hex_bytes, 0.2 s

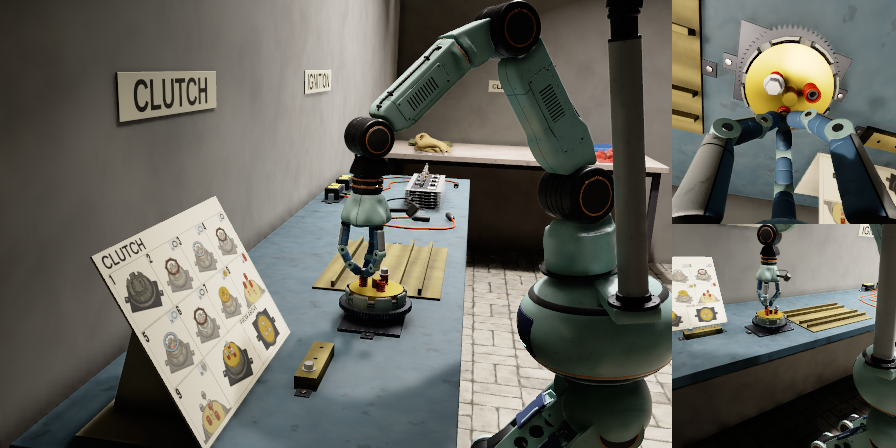R 65 380 1208, 0 100 0, -42 0 -91, 9, tips 0 -12 146, 11 6 146, -11 6 146. Base. Camera 476, 1 24 97, 100 -3 0

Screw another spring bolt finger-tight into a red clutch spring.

8087F88027F7800CF7FFF800800800800800800800800800800800800
